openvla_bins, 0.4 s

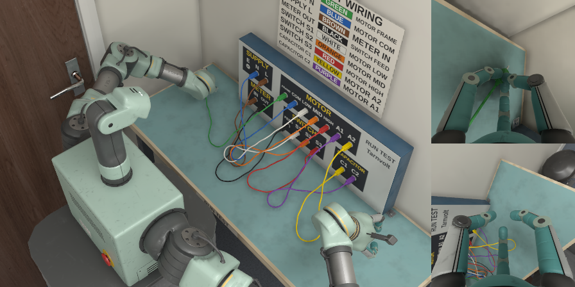R 385 229 1404, 56 23 79, -62 76 21, 29, tips 0 -23 146, 20 12 146, -20 11 146. L -38 -222 2059, 5 -15 99, 0 -99 -15, 3, tips 0 5 141, 12 -2 144, -10 -2 144. Base. Camera 1411, -3 -67 -75

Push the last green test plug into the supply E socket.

128 128 128 128 128 128 53 128 128 128 128 128 128 128 128 128 126 123 50 136 170 175 45 128 129 129 127 127 127 129 128 127 128 128 128
